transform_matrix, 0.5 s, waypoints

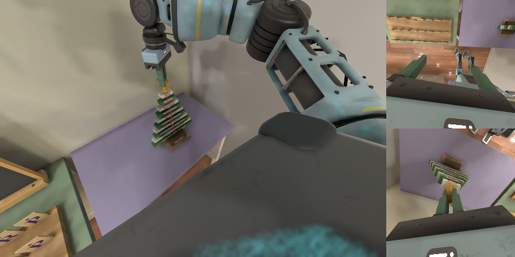R 577 -191 349, 0 0 -100, -69 72 0, 9. L 371 344 609, 0 0 -100, 0 -100 0, 110. Base. Head -33 50. Camera 143 -42 613, 53 -35 -77, -55 -84 0
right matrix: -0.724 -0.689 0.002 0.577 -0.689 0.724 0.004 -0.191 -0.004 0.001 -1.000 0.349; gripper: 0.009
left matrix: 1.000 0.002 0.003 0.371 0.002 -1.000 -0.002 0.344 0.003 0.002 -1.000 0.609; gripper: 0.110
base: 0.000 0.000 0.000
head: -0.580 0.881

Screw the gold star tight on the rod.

right matrix: -0.996 0.087 -0.004 0.577 0.087 0.996 0.008 -0.191 0.005 0.007 -1.000 0.349; gripper: 0.000
